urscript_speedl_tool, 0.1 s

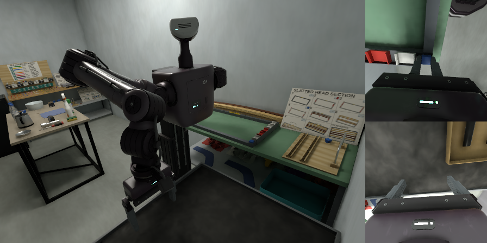R -108 398 342, 0 100 0, -73 0 -69, 110. L -106 599 1500, 0 100 0, -73 0 -68, 24. Base. Camera 1441, -4 40 91, 100 9 0

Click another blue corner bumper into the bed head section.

speedl(in_tool([0.000, 0.000, 0.000, 0.00, 0.00, 0.00]), a=5) # right
rq_move(0) # right
speedl(in_tool([-0.004, -0.001, -0.001, 0.03, 0.01, 0.00]), a=5) # left
rq_move(177) # left
set_base([0.000, 0.000, 0.00])
